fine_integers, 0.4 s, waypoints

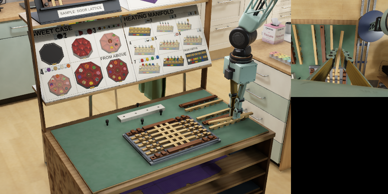R 539 225 94, 0 0 -100, -99 12 0, 11. Base. Camera -620 1306 950, 78 -43 -45, -49 -87 0
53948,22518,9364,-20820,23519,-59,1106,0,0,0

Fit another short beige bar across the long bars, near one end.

55439,34554,9436,-15184,27509,-46,0,-14,9,0
